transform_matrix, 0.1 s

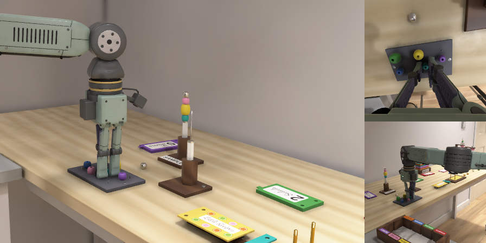R 730 6 28, 0 0 -100, -62 -79 0, 13. Camera -115 -447 343, 92 32 -23, 34 -94 3
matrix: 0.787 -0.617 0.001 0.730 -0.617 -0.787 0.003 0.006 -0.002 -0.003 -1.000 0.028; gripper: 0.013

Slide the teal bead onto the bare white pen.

matrix: 0.787 -0.617 0.000 0.730 -0.617 -0.787 0.004 0.006 -0.002 -0.003 -1.000 0.032; gripper: 0.010
